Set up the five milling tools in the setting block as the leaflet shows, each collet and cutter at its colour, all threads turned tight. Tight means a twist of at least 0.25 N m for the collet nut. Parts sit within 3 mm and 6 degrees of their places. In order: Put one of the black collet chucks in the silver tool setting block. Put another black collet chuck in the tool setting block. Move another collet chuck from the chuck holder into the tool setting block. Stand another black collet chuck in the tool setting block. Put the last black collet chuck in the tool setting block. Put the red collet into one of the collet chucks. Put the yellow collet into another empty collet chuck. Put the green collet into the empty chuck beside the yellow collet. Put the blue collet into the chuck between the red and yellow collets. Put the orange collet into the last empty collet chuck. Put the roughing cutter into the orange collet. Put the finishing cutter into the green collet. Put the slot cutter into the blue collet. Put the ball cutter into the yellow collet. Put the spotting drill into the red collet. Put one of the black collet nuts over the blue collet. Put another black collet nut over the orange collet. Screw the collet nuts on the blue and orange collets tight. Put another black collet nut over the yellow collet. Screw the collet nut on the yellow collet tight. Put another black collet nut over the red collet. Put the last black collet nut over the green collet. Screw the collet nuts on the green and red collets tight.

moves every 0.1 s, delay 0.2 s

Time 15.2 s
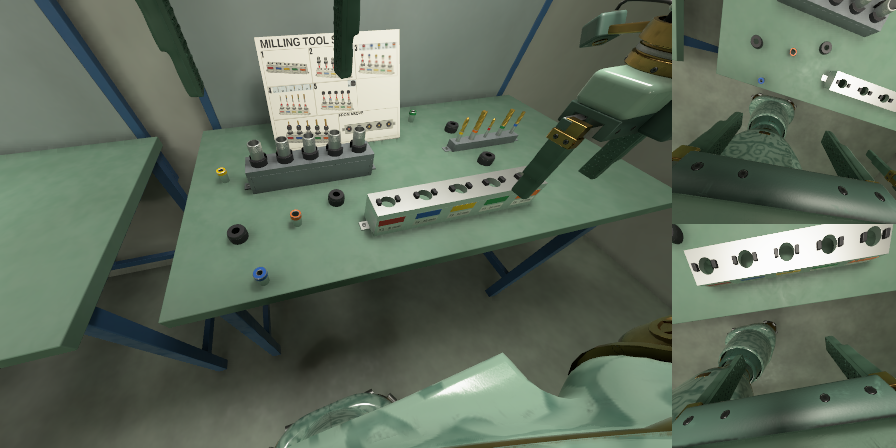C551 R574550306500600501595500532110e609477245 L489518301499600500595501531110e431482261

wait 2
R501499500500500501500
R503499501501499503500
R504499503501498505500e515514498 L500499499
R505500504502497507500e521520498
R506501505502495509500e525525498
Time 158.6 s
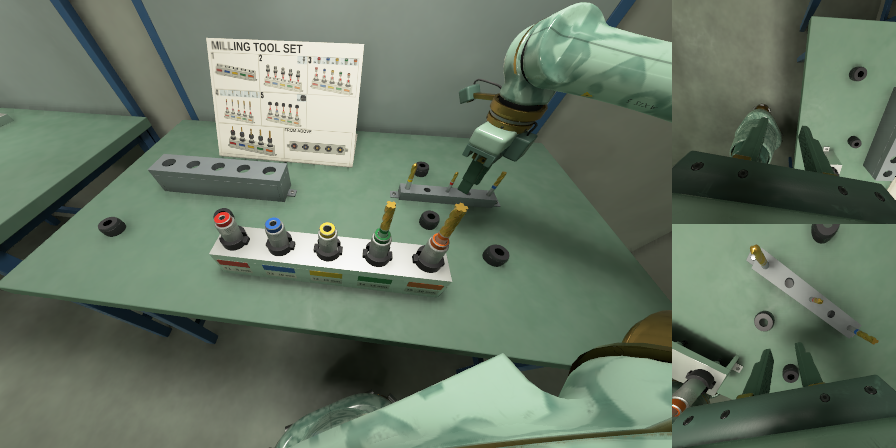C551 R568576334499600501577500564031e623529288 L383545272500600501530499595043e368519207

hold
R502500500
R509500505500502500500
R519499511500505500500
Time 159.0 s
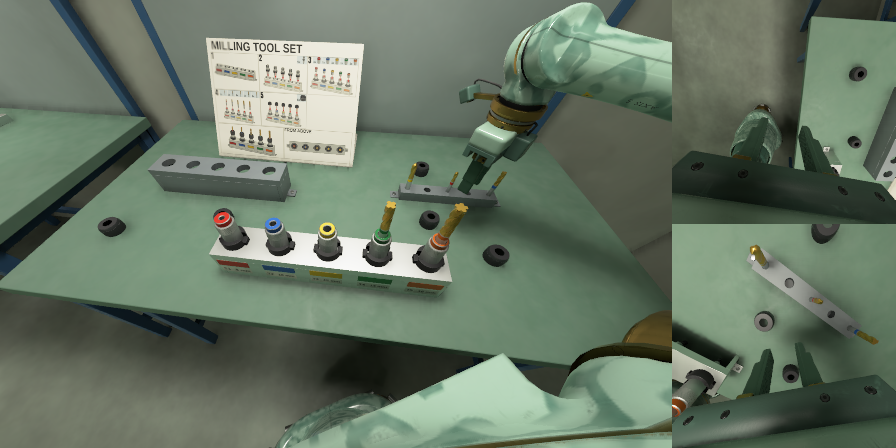C551 R568576334499600501577500564031e624529288 L383545272500600501530499595043e368519207

R532499518500508500500
R541500523500510500500
R545500525500511500500
R544500525500510500500
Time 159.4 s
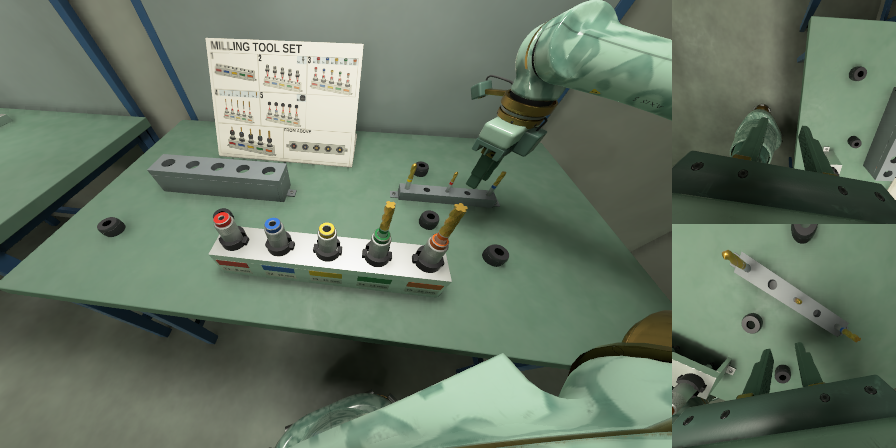C551 R578575340499600501582501557031e626531285 L383545272500600501530499595043e368519207

R537500520501508499500
R526500514501506499500
R514499508
hold
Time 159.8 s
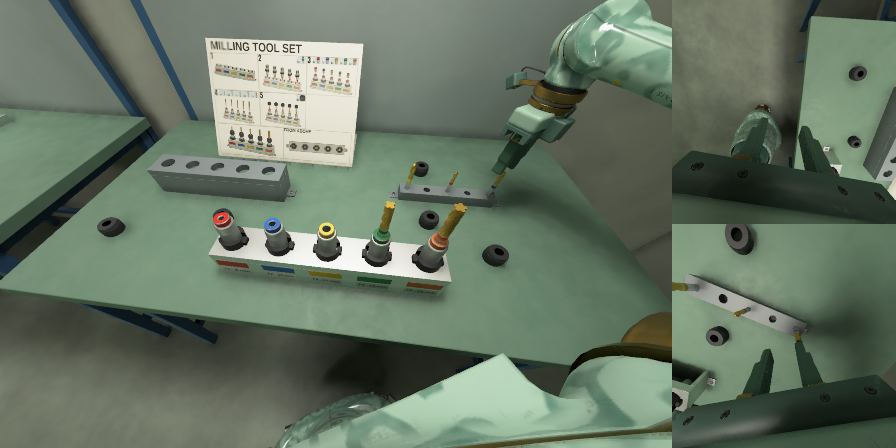C551 R594576349499600501589501546031e626532285 L383545272500600501530499595043e368519207

hold
R500500499500501500500
hold
hold
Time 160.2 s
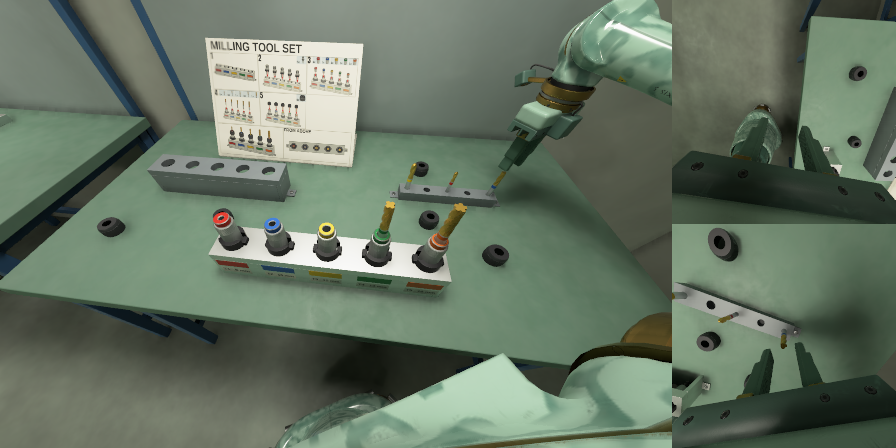C551 R597576351499600501590500544031e626532285 L383545272500600501530499595043e368519207

hold
hold
hold
R499499500
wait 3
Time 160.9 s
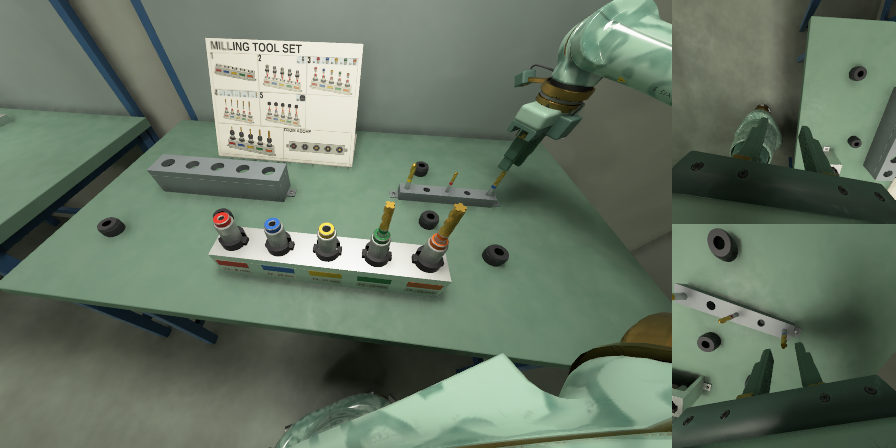C551 R596576351499600501590501544031e626532285 L383545272500600501530499595043e368519207

R500507500500500499500
R500515500
R500522500
R500525500
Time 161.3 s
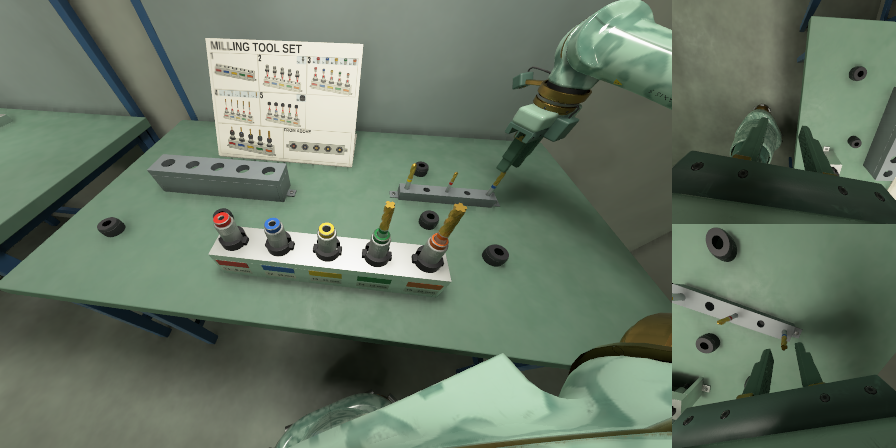C551 R596579351500600500590500544031e626532285 L383545272500600501530499595043e368519207

R500523500
R500518499
R500510499
hold
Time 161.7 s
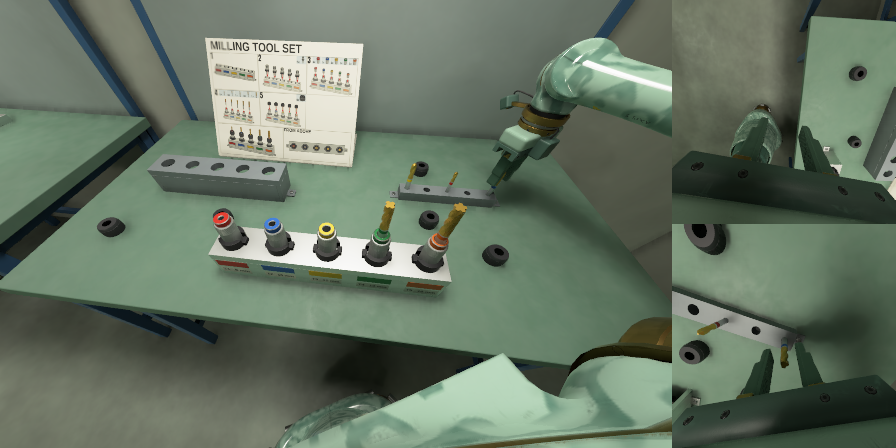C551 R596588351500600500590500544031e626534285 L383545272500600501530499595043e368519207

hold
R500499500501500500469
hold
hold
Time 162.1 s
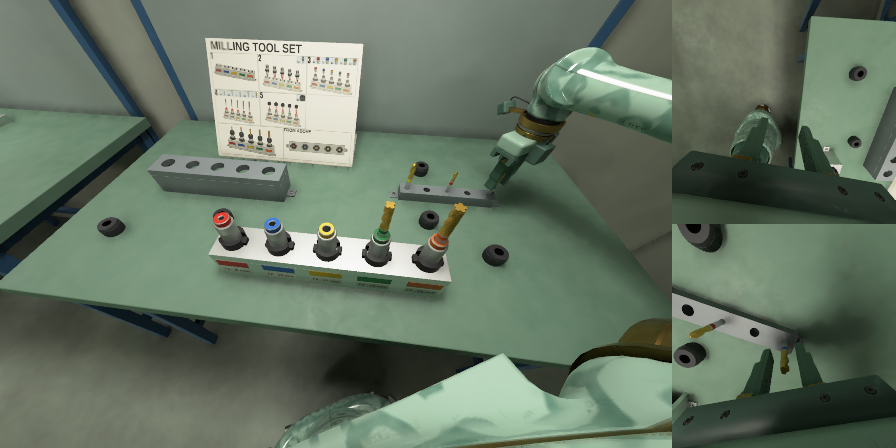C551 R596589351500600501590500544019e626534285 L383545272500600501530499595043e368519207

hold
hold
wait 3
R500488499
R498476499
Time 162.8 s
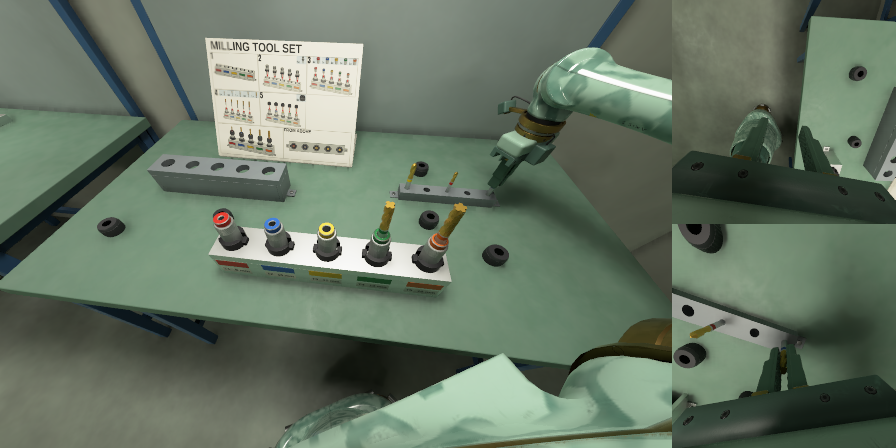C551 R596589351500600501590500544009e626534285 L383545272500600501530499595043e368519207

R488466495
R474465490e495487506 Le501500500
R460471485499500500500
R452480481
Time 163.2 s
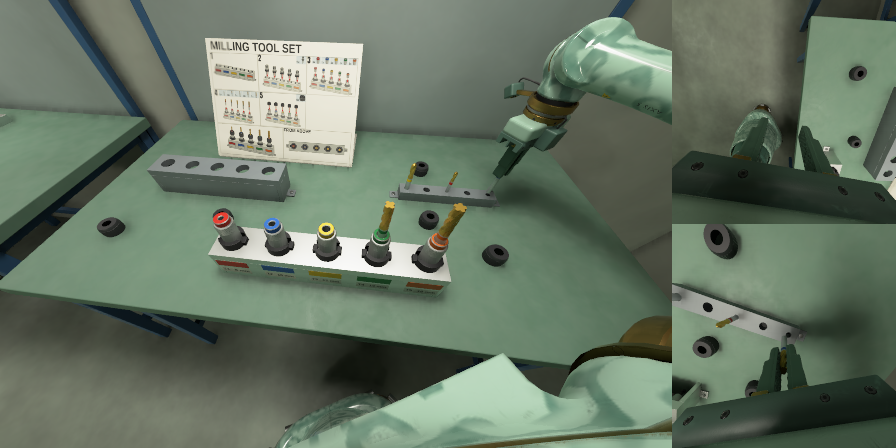C551 R591577349500600502590499544009e626531285 L383545272499600501530499595043e368519207

R447486479
R447487479
R447486479
R446486479
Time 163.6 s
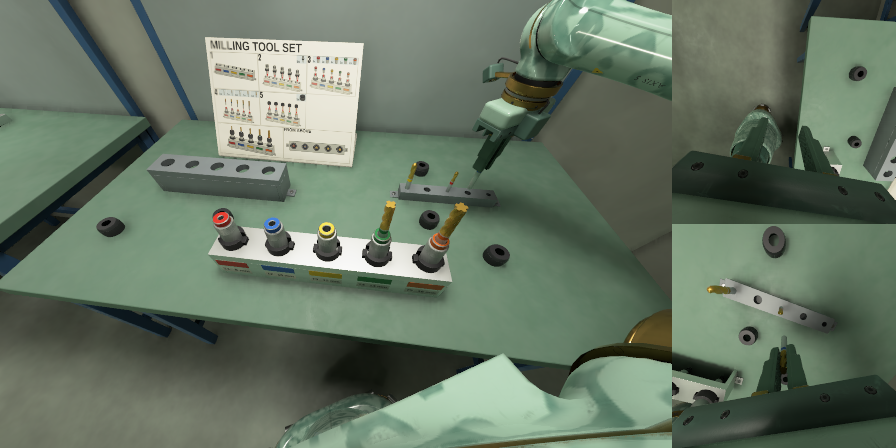C551 R570570341500600501590499544009e621525291 L383545272500600501530499595043e368519206

R446487479
R446487479
R447486479
R447486479
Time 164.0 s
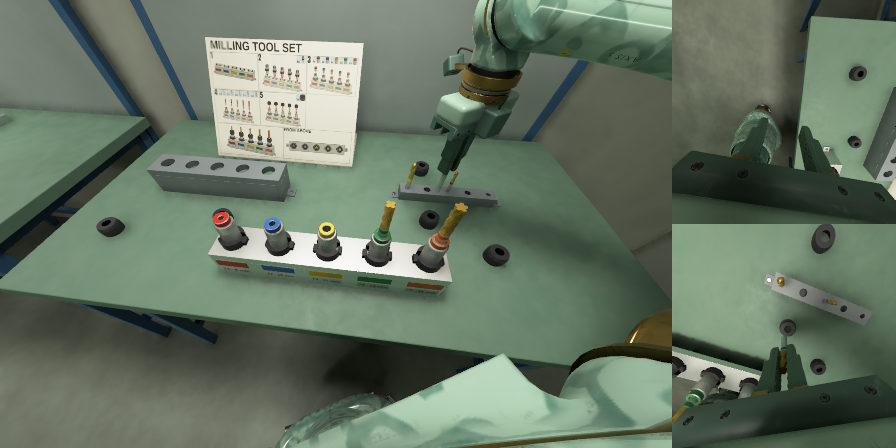C551 R547564333500600501590499544009e611517299 L383545272499600501530499595043e368519206

R446486479
R446486479
R446487479
R447487479
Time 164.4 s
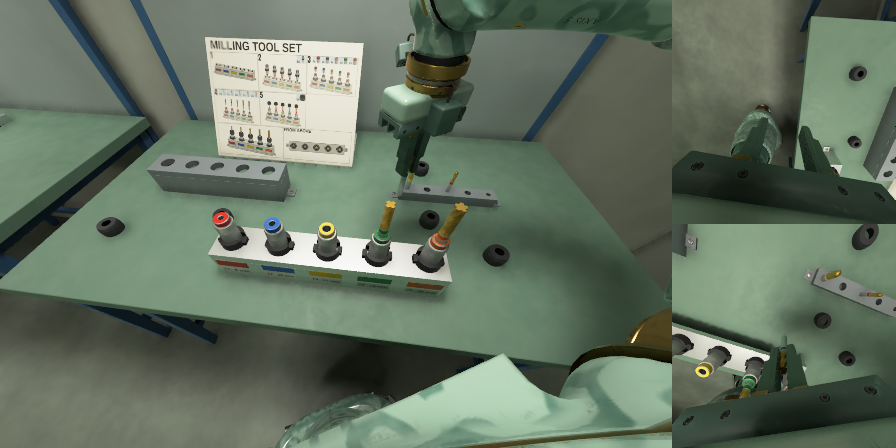C551 R525559325500600501590499544009e595506307 L383545272499600501530499595043e368519206

R447486479
R446486479
R446486479
R446487479
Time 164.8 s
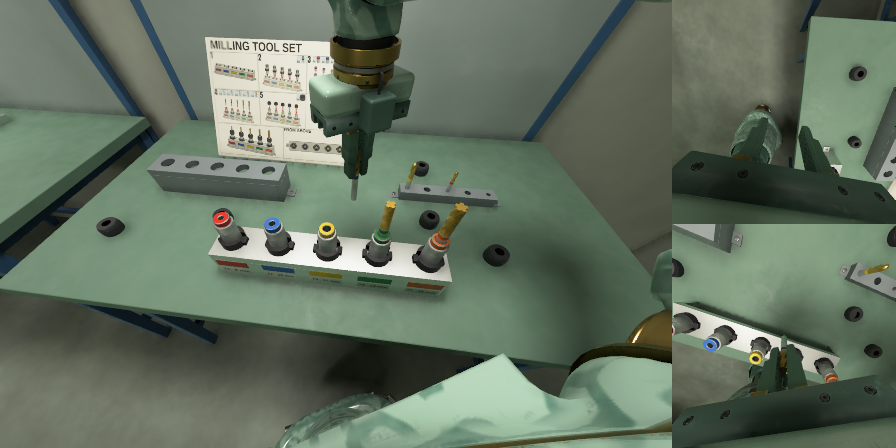C551 R502553316500600501590499544009e574497310 L383545272499600501530499595043e368519206

R447488479
R450492480
R464504485
R480514492
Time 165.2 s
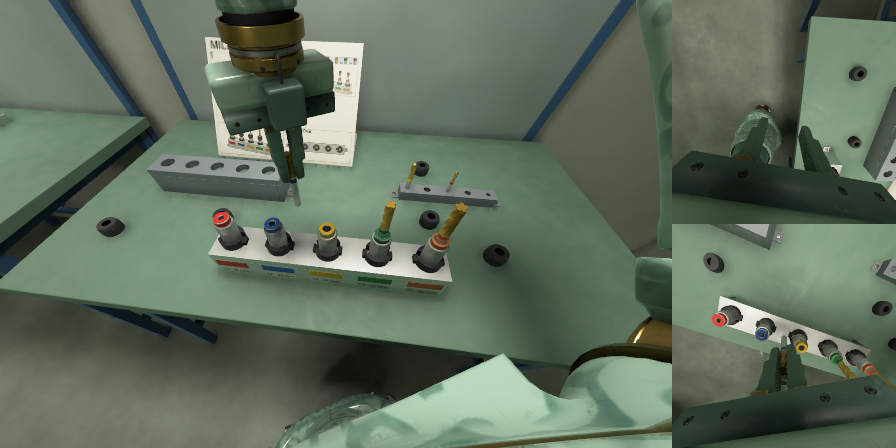C551 R481548308500600501590499544009e553491308 L383545272499600501530499595043e368519206

R492512497
R498505499500500501500
R500500499
hold
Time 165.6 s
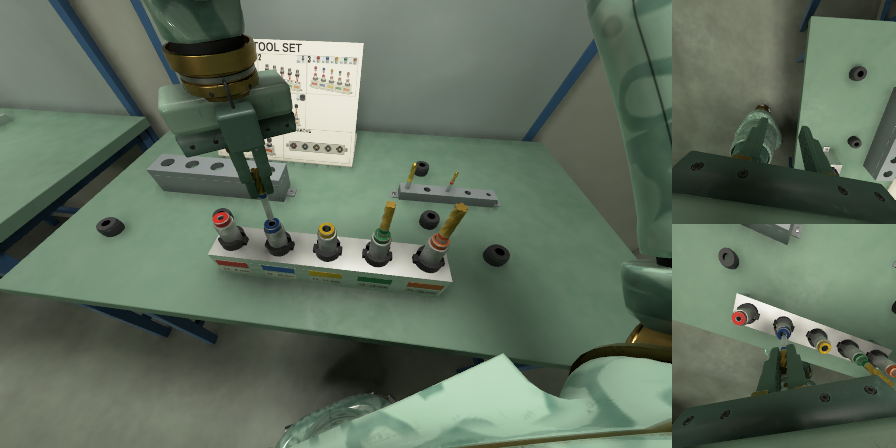C551 R475553306500600501590500544009e547493308 L383545272500600501530499595043e368519206

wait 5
R501500499
hold
hold
hold
hold
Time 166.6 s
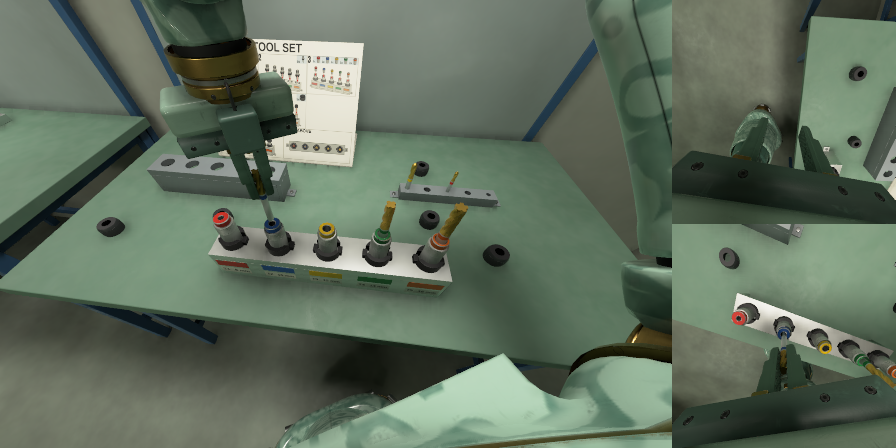C551 R475553306499600501590500544009e548493309 L383545272500600501530499595043e368519206

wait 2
R500503500
R499508501
R499510501
R500510500
R500514499
R500518500500500500500
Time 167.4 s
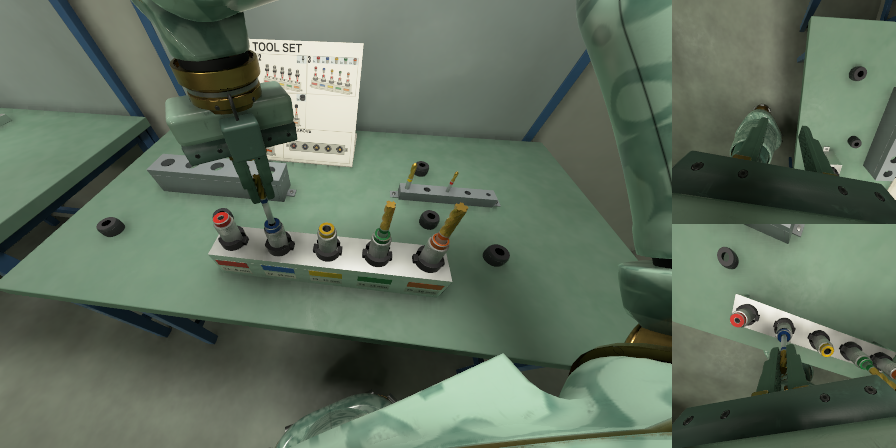C551 R475556306499600501590500544009e547495310 L383545272500600501530499595043e368519206

R501519500
R501517499
R500510499
R500503499
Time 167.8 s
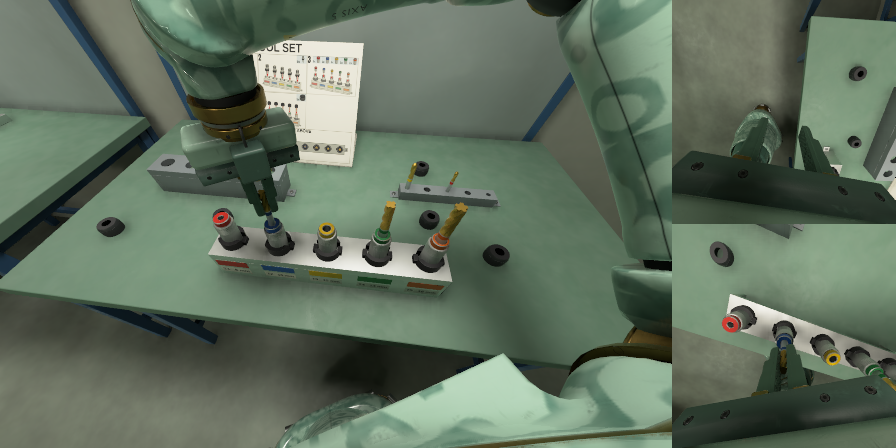C551 R475564306500600501590500544009e546499312 L383545272500600501530499595043e368519206

hold
hold
R500500500500500500518
hold
